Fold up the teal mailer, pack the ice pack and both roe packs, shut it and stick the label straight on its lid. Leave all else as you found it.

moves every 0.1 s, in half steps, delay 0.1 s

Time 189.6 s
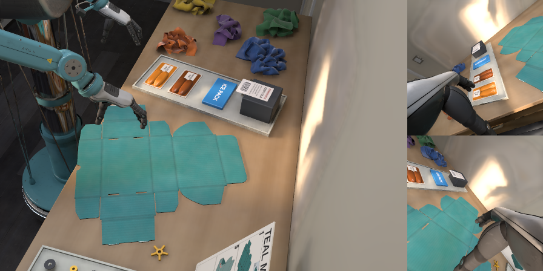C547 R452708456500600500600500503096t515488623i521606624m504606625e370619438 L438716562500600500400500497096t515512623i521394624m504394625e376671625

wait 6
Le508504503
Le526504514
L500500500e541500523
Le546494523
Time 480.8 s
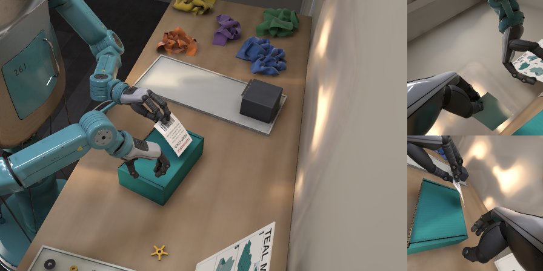C547 R471721423500600500596500528039t515520624i521574626m504574625e386682380 L477712460576550459456587524000t515460624i521449625m505448625e425723558

L474524459500502500500e495504465
L489512481e501498484
Le503498497
hold
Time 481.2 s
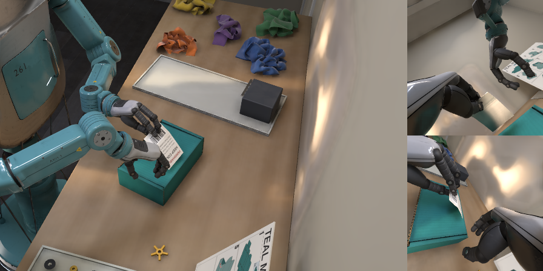C547 R471721423500600500596500528039t515520624i521574626m504574625e386682380 L474715454576550458456587524000t515460624i521449625m505448625e424723553

hold
hold
L494518501498496501500
R501502502500498500500 L487538501496494502500
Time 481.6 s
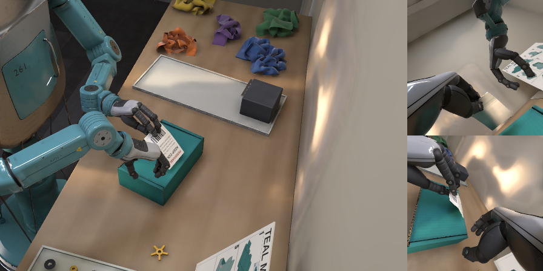C547 R471721423500600500596500528039t515520624i521574626m504574625e386682380 L474717454576550459456587523000t515460624i521449625m505448625e423724553

R507504515495486498500 L482544504
R513508529491474495500 L480540509498498501500
R518508538489468494500 L484538512
R518510540489466494500 L486536509
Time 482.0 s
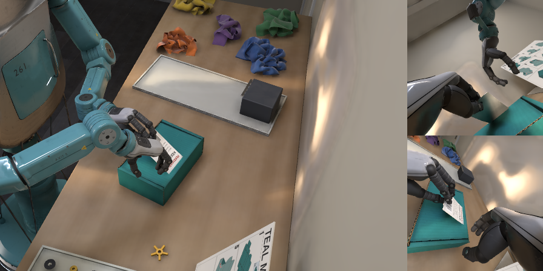C547 R473722427502600496592499540039t515520624i521574626m504574625e388683382 L470724456577550460455587521000t515460624i521449625m505448625e420726554

R518510538489466494500 L489534505
R518510540490468493500 L493532503e497502503
R519516551494480496500 L496528502
R520524563 L499520503
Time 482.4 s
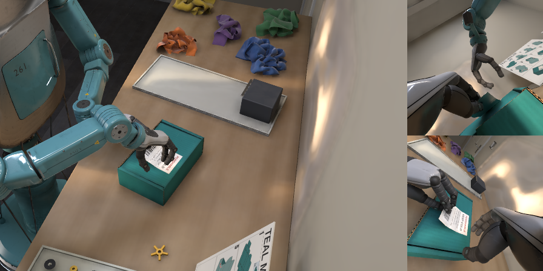C547 R477724435508599489580500560039t515520624i521574626m504574625e394683386 L468731457577550460455587521000t515460624i521449625m505448625e417727555

R519528566 L498512501
R517532560
R510534541
R504534522 Lt501493498i500504499
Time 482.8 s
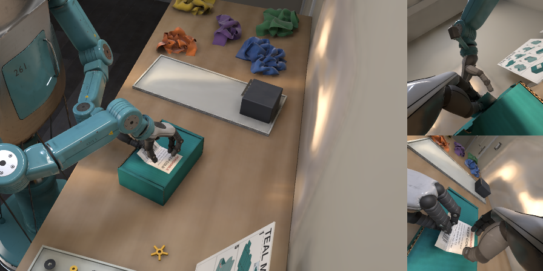C547 R481731449508599489579500561039t515520624i521574626m504574625e401688396 L468733457577550460455587521000t515460624i521449625m505448625e417727555

R499532507 L502498499t500498499i500501499m500501499
R499528503 L504494498t500501500i500499500m500499500
R497522499 L504494498t500501500m500498500
Ri501502500 L504494498m500499500
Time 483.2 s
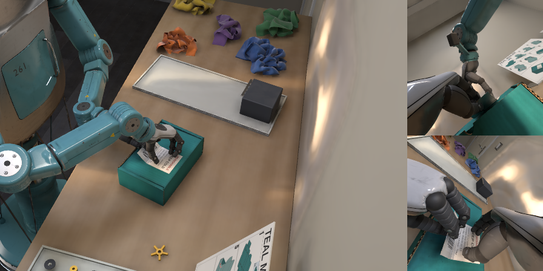C547 R482735450510599490579499561039t515519624i521572625m504574625e401690397 L468733457577550460455587521000t515462624i521449625m505448625e417727555

Ri501503500 Lt500501500i500499500m500499500
Rt500500501 Lt500504500i500496500m500496500
Ri501503500 Lt500508499i500490500m500492500
Ri501504501 Lt500508499m500492500
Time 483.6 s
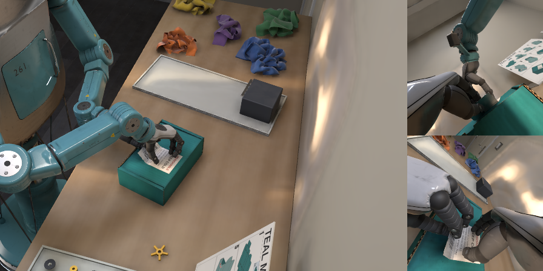C547 R482735450509599490579499561039t515520624i521573625m504574625e401690397 L468732457577550460455587521005t515465625i521447625m505445625e417727555

Lt500506499
Rt500499500 Lt500503500
hold
Ri501505501
Lt500499500
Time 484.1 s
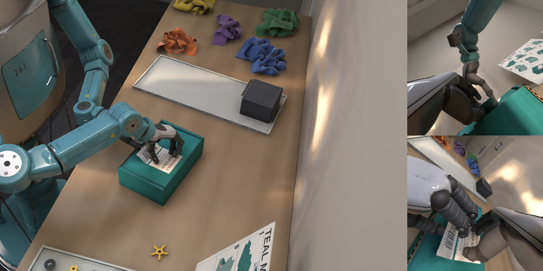C547 R482735450510599490579499561039t515520624i521573625m504574625e401690397 L468732457577550460455587521020t515473624i521438625m505438625e417727555

Rt500498500
Ri501506501 Lt500498500
hold
Lt500498500
L502502499
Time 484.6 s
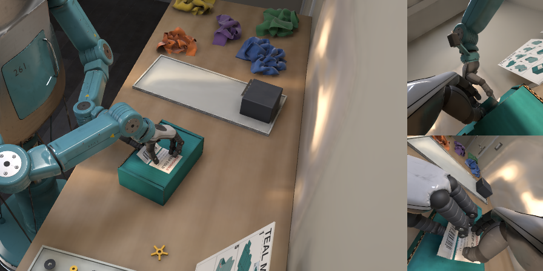C547 R482735450510599490579498561039t515520624i521573625m504574625e401690397 L468732457577550460455587521018t515471624i521438625m505438625e417727555

Ri501507501 Lt500498500
hold
hold
Ri502508501 L501502502
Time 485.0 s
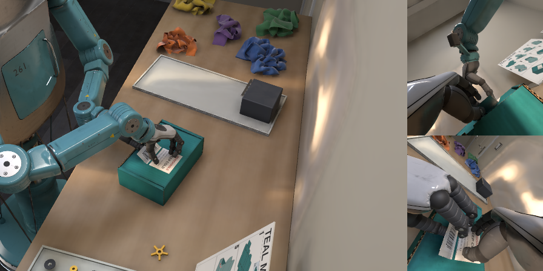C547 R482735450510599490579498561039t515520624i521573625m504574625e401690397 L468732457577550460455587521017t515470624i521438625m505438625e417727555

L499500503t500500501
L497500503
L496500502
Rt499497500 L495502503
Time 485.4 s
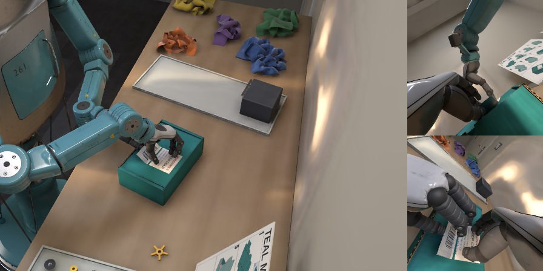C547 R482735450510599490579498561039t515520624i522573625m504574625e401690397 L468732457577550460455587521017t515471625i521438625m505438625e417727555

Ri501508502 L495500503t500499499
Ri501509502 L495500504
L494500505t500499499
Rt500501500 L493498503
